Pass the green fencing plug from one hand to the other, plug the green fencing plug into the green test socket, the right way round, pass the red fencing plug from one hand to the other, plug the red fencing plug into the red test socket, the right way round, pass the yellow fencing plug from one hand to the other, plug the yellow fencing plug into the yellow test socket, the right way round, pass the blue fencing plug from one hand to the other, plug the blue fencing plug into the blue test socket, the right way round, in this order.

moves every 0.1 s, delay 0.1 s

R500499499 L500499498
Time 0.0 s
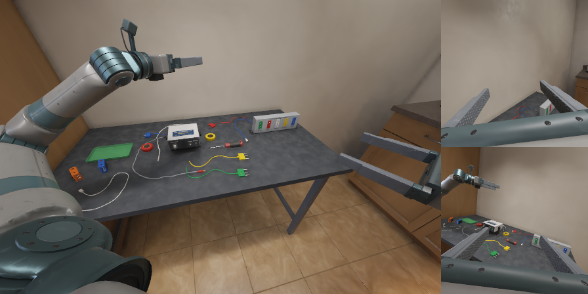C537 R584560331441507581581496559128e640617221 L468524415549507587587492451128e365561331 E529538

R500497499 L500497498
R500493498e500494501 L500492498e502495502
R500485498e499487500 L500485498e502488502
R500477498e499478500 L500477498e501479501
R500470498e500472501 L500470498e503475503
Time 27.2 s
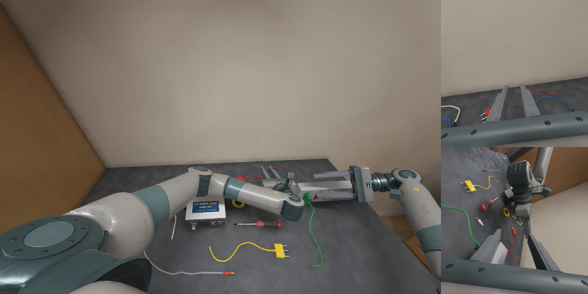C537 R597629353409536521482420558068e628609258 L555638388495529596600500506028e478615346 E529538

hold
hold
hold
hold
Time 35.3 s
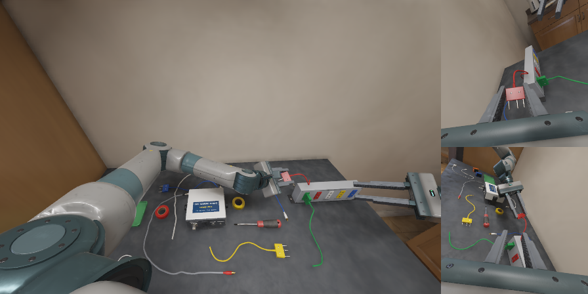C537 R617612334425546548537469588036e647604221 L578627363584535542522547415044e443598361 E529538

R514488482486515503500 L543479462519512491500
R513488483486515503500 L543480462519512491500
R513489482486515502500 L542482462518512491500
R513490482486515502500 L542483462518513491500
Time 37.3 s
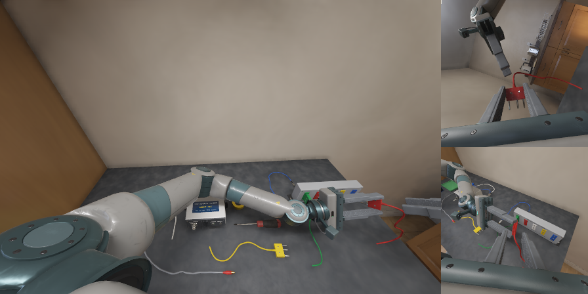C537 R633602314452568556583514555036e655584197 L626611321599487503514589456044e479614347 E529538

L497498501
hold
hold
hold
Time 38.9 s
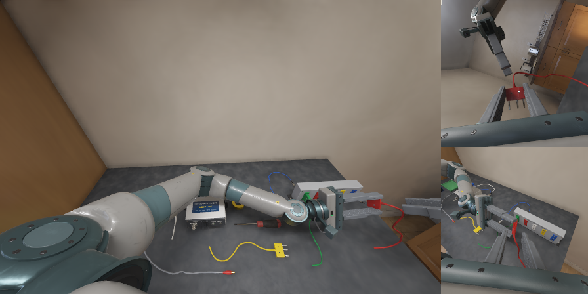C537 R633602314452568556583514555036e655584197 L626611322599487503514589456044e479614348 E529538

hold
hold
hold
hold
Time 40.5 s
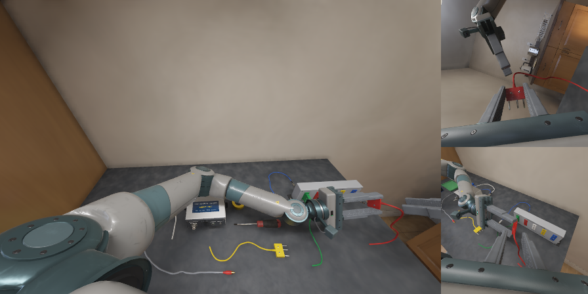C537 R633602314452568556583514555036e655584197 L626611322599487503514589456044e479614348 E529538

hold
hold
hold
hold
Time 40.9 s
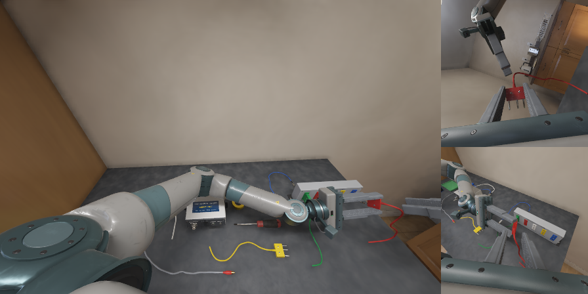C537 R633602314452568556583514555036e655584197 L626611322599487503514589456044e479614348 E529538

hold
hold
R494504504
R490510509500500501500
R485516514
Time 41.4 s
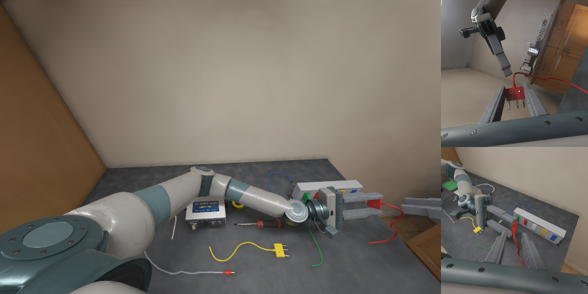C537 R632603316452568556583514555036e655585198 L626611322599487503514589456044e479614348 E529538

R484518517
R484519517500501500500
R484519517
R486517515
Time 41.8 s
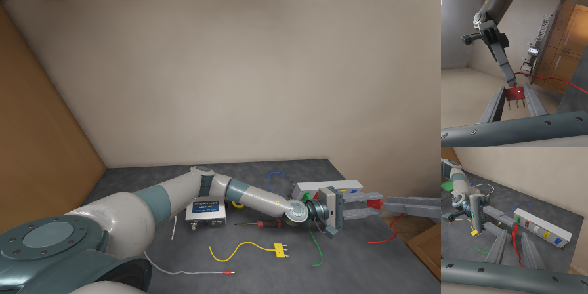C537 R627610321452567556583515554036e654590203 L626611322599487504514589456044e479614348 E529538

R487513512
R492508507
hold
hold
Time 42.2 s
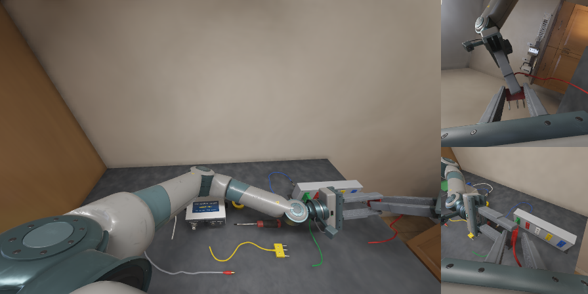C537 R624614324452567556583515554036e653592205 L626611322599487503514589456044e479614347 E529538

hold
R498499500500500500464
hold
hold
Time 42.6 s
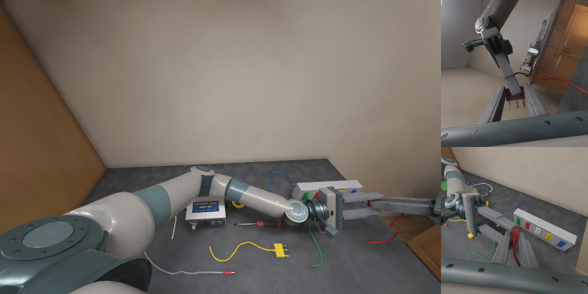C537 R624614325452567556583515554011e653592205 L626611322599487504514589456044e479614348 E529538

hold
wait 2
L498498499501500499524
hold
hold
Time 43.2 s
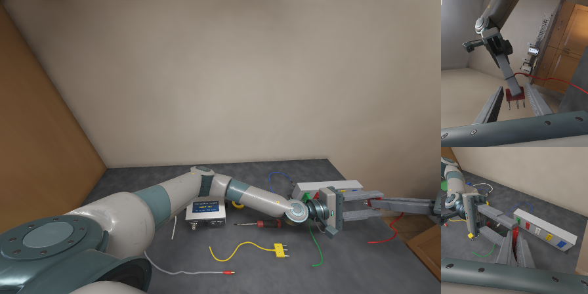C537 R624614325452567556583515554011e653592205 L626611322599486503514589457068e479614347 E529538

R498499499
L492500500
L480501499
R497503500501501499500 L466502504500500501500
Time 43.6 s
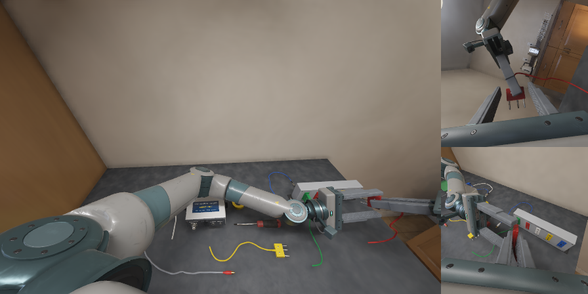C537 R624614325452567556583515554011e653592205 L624611322599486503514589457068e477615348 E529538

R495511502504504499500 L454500513
R492522505507508499500 L450497527500500502500
R490532508510511500500 L453493540500500502500
R489540511512514500500 L458489549500500503500
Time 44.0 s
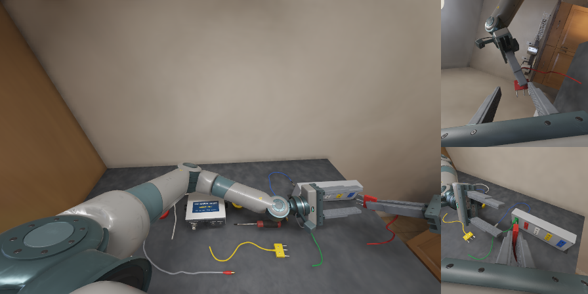C537 R623619326455565561586512550011e652594203 L611611327599488504513589457068e466613352 E529538

R489544514514515500500 L462489554500500503500
R488545517515516500500 L463488555500500504500
R488545520515516500500 L464489554500500504500
R488545523515517500500 L467489548500500503500
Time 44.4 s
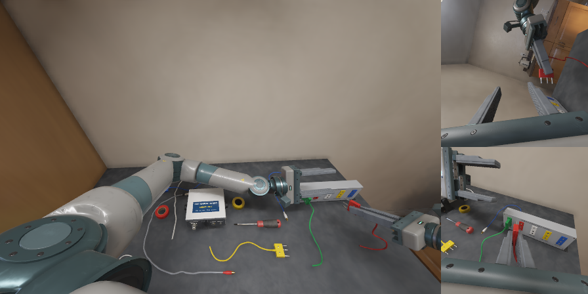C537 R620635332469553579594504534011e646607194 L597608347600493504508590457068e446604359 E529538

R489545527515517500500 L473490540500500502500
R490544529515516500500 L481493527
R492542530514516500500 L489496515500500501500
R494538528512514500500 L495498505
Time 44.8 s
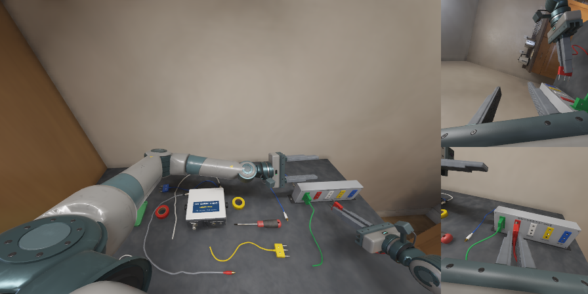C537 R617650341484538591598501517011e632627195 L590605358600495504506590457068e438602359 E529538

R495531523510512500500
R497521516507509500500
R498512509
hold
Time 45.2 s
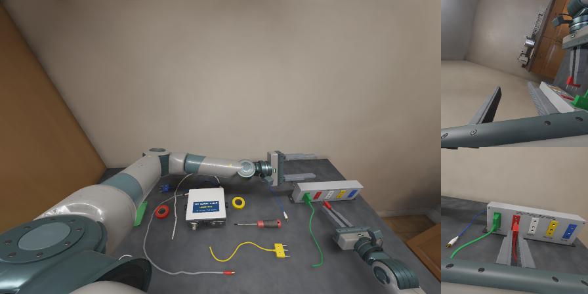C537 R616659347494530595600500506011e617641198 L590605358600495504506590457068e438601360 E529538

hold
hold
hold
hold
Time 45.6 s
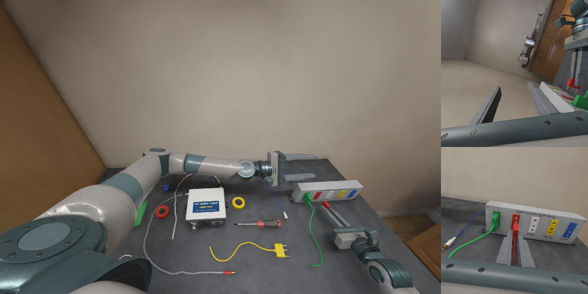C537 R616659348495530595600500505011e616642198 L590605358600495504506590457068e438601360 E529538

hold
hold
R500498500 L500499498
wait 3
R498499504
R497500509501500500500
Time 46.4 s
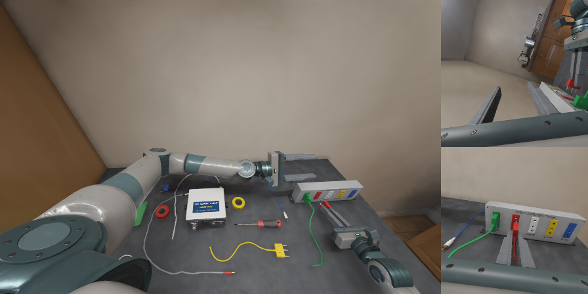C537 R616659348495530595600500506011e617641198 L590605358600495504506590457068e438601360 E529538

R497500513
R497500514
R498499514
R498499513 L499499499
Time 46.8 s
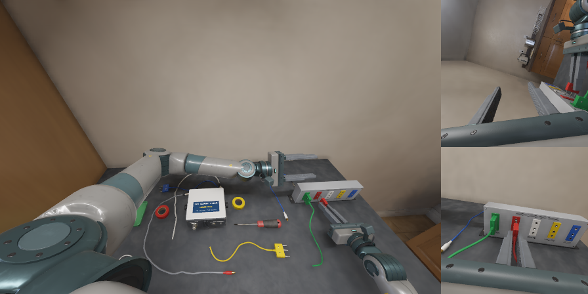C537 R616660352495529596600500506011e616642202 L590605358600495504506590457068e438601360 E529538

R498499509
R499499506
hold
hold
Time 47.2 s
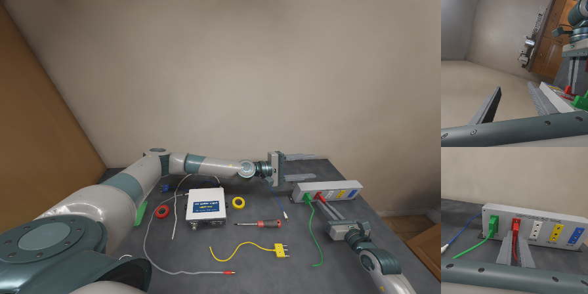C537 R615660355495529596600500506011e615643206 L590605358600495504506590457068e438601360 E529538

R499499506
R499499510
R499499514
R499500515
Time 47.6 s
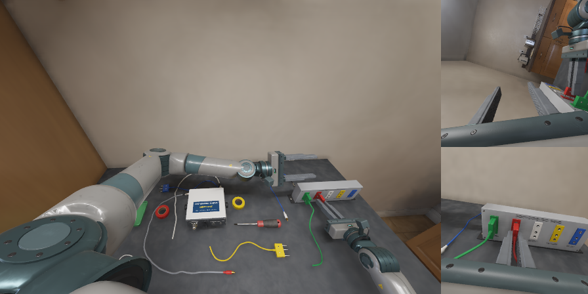C537 R615660357495529596600500506011e615643207 L590605358600495504506590457068e439601360 E529538

R499500516
R499501518
R499501517
R499501512
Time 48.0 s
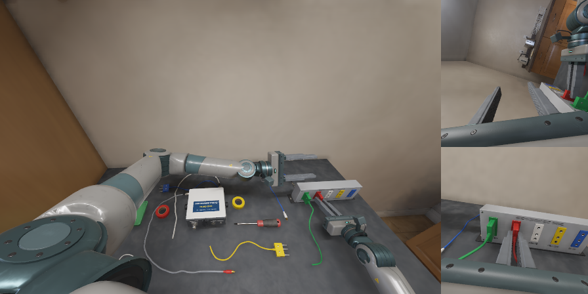C537 R615660360494529596600500506011e616643212 L591605359600495504506590457068e439602361 E529538

R500499505
R500498497
R500498496
R500498496
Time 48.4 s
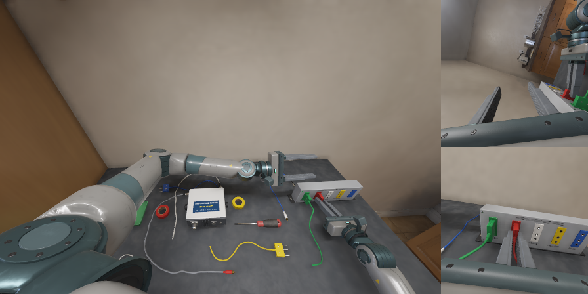C537 R615660358495529596600500506011e615643208 L591606359600495504506590457068e439602359 E529538

R499498497
hold
hold
hold
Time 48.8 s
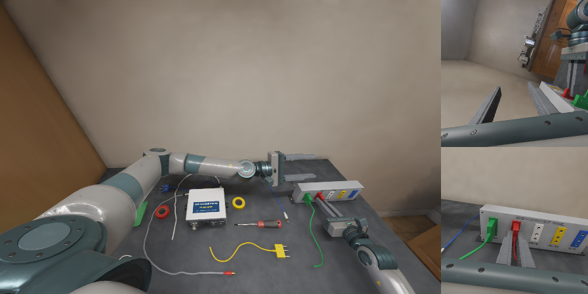C537 R615660358495529596600500505011e614643208 L590605358600495504506590457068e438601359 E529538

R499498499500500499517
hold
R499499500
R499500500
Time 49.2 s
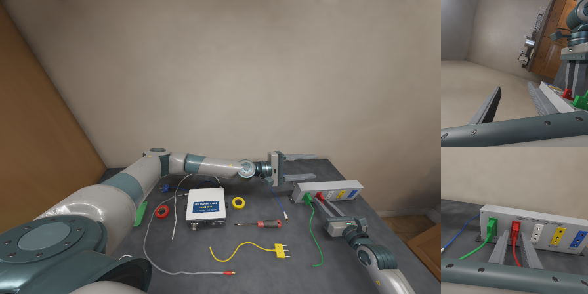C537 R615659358495529596600499505028e614643208 L590605358600495504506590457068e438601360 E529538

hold
hold
hold
hold
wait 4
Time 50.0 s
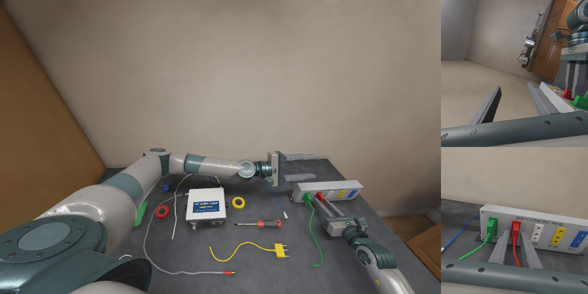C537 R615660358495529596600499505028e614643209 L590605358600495504506590457068e438601360 E529538

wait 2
R500496491 L497503495497499503500
R500493483 L494508491493499506500
R501489475 L491515486489498509500
R501486471 L488520483487497512500
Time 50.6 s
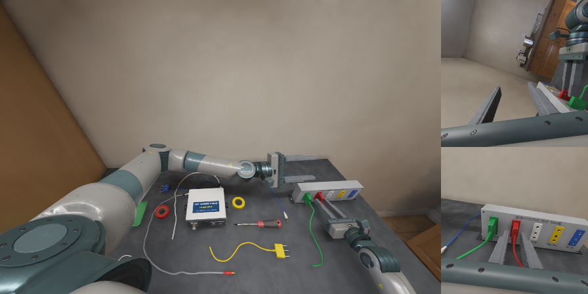C537 R615658354495529596600499505028e615643204 L589608356600500505502587451068e438595362 E529538

R501486472e509493475 L485524481485496515500
R501488477 L483526480484495516500
R500492485 L482528479483495517500
L481529478483495517500
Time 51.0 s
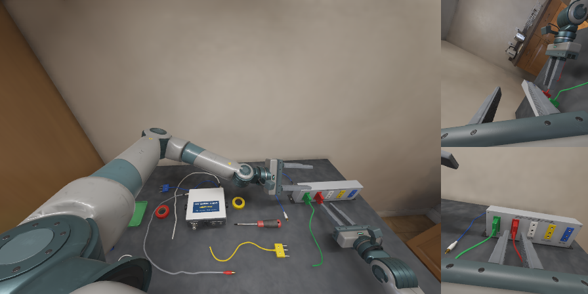C537 R616654346495529596600499505028e617641197 L584616350598518508491576436068e440580367 E529538

L479530477483495517500
L478530475483495517500
L477530473483494517500
L477530472484494517500
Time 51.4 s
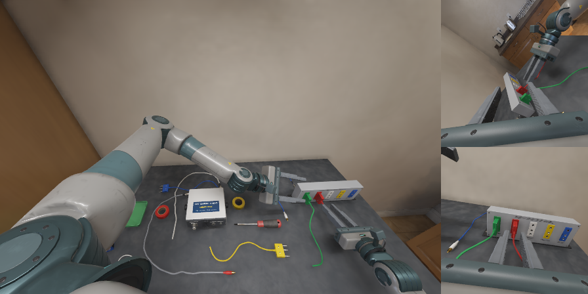C537 R616654346495529596600499505028e617641196 L577626342592538509483560422068e443571369 E529538

L476530471484493517500
L475530471484492516500e516490501
L475530470485492516500e516493501
L474530469485492517500
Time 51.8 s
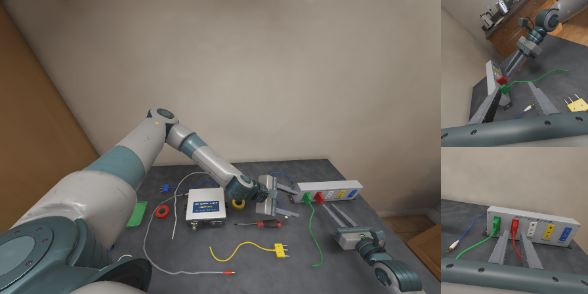C537 R616654346495529596600499505028e617641196 L570635334584553508481543412068e447567370 E529538

L474530469485491517500
L474530468485491517500
L474529468486490517500
L474529468486490516500
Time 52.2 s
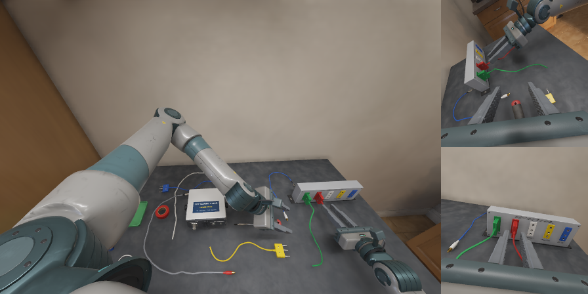C537 R616654346495529596600499505028e617641196 L562646324572569505484524404068e453566370 E529538

L474528469487490516500
L475526470487491515500
L479521475489492513500
L484516479491494510500
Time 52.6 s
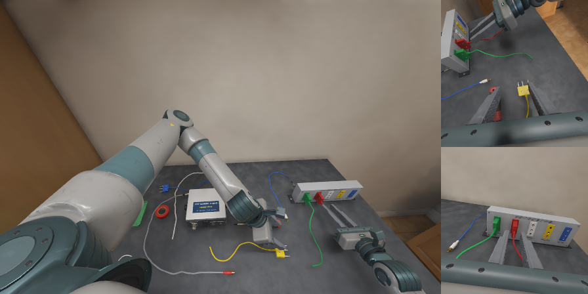C537 R616654346495529596600499505028e617641196 L553656313557582500493505400068e461568369 E529538

L489510487495496507500
hold
hold
hold
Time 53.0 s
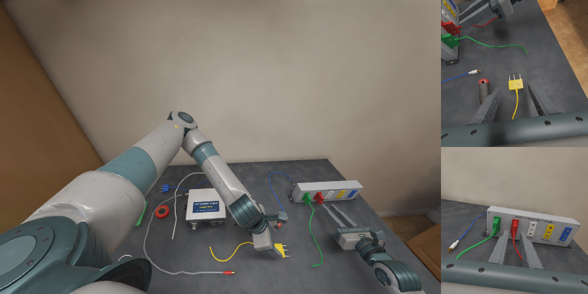C537 R616654346495529596600499505028e617641196 L551658310551586499497500400068e463569369 E529538

hold
hold
L504508499
L509517499
L513525498
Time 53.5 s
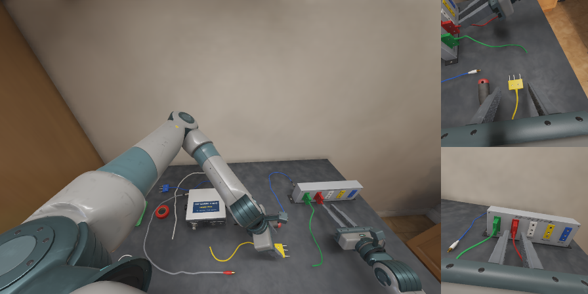C537 R616654346495529596600499505028e617641196 L552661310551586499497500400068e465570368 E529538

L515528498500500499500
L515526498
L512522499
L507513499
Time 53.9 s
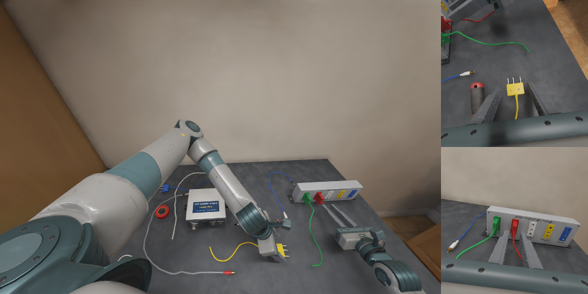C537 R616654346495529596600499505028e617641196 L557670309552586498497500400068e468578366 E529538

L503506499
hold
hold
L499499500500500500460
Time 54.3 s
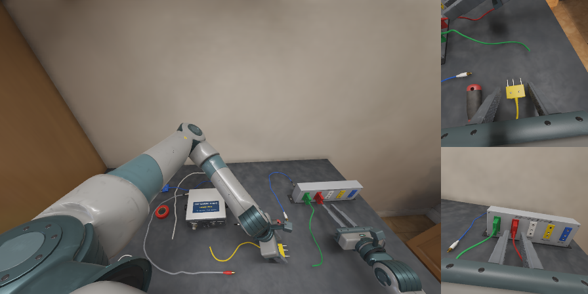C537 R616654346495529596600499505028e617641196 L558671309552585498497500400068e469579366 E529538

L499499500500500500460
L499499500500500500460
L499500499500500500490
L499499499500500500490
L499499499500500500490
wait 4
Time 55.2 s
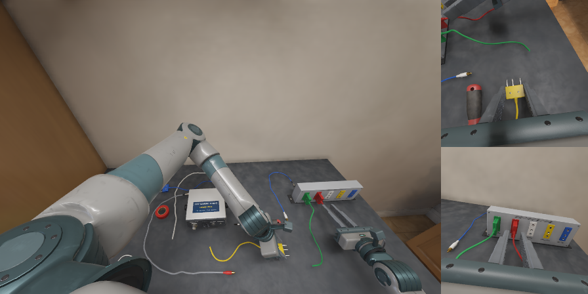C537 R616654346495529596600499505028e617641196 L558671309552586498497500400043e469579366 E529538

L499487500
L501474501499499499500e497484504
L508459504496496497500
L516452507493493496500
L525452510490489493500
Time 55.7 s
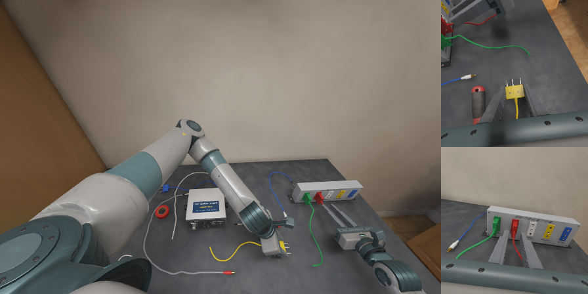C537 R616654346495529596600499505028e617641196 L560662310553585498499498400043e468572367 E529538

L531458513487487491500
L534464515486485490500
L535467516485484490500
L536468516485484490500
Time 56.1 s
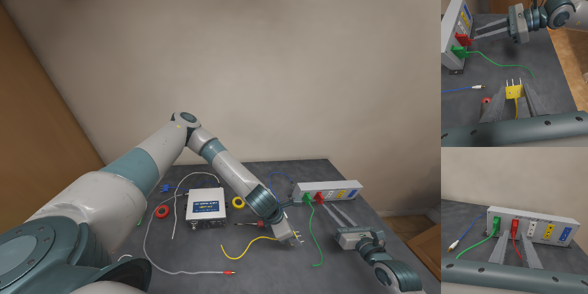C537 R616654346495529596600499505028e617641196 L568650314560580495511485402043e466569368 E529538

L536469516485484490500
L536470516486484489500
R499498499501500500508 L535471516486484489500
R501494497500501501500 L535473517486484489500
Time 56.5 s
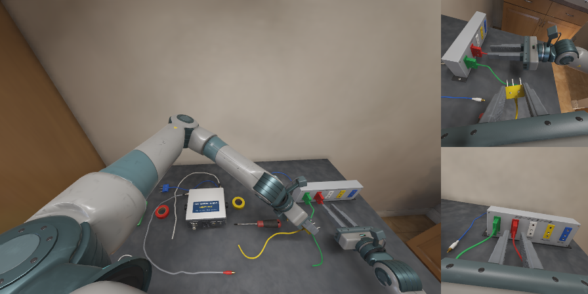C537 R616654346495529596600499505028e617641196 L582639320570571494528464411043e465573368 E529538

R502488494500502503500 L535475517485484489500
R504480492499503504500 L535477517485484489500
R505475489499504505500 L535478517485484489500
R507469488499505506500 L534479518486484490500
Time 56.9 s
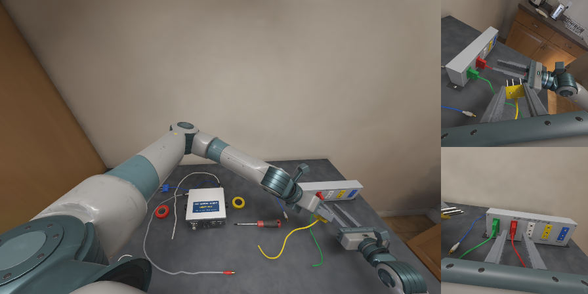C537 R617650344496529596600502503036e616641195 L594631326579561496538446425043e466581366 E529538

R509465486499505507500 L534481518486484490500
R510463486499506508500 L534482518486483490500
R511462485499507508500 L534483517485483490500
R512461486499507508500e502498502 L534484518485483489500
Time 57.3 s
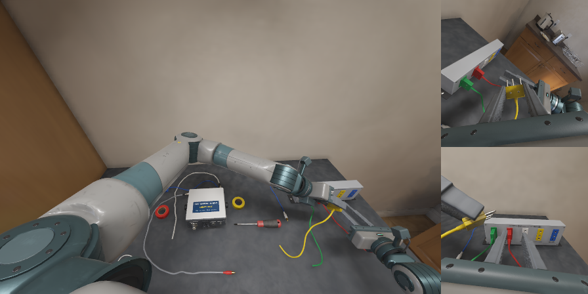C537 R620641340499530595600510498036e616642193 L605626331585553501543432440043e470588363 E529538

R513461487499508508500e504497504 L533484518486484489500
R514461488499508508500 L533486519486484489500
R515462489499508508500 L533487519486484490500
R515462490499508508500 L533488518486483490500
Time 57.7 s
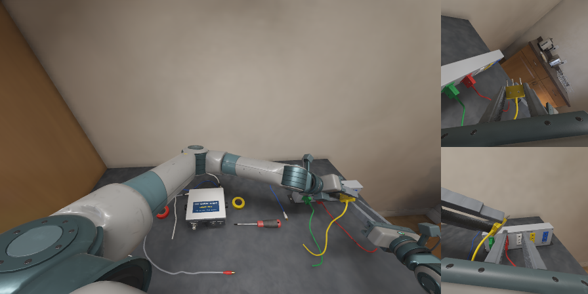C537 R624628336505532595598519489036e616641194 L617621337589544508544419461043e476598358 E529538

R514462491499508507500 L532489519486483490500
R510463491500507507500 L532493520486483491500
R506465492501505506500 L532497522488483492500
R505471493502504505500 L529498516490486493500
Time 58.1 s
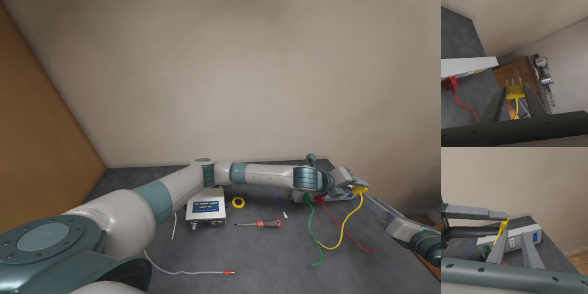C537 R631617332513536592593527477034e619639200 L628616343592535518538408487043e486610348 E529538

R502476495502502504500 L521498517493487495500
R495481495 L515502516
L509504511499494499500
hold
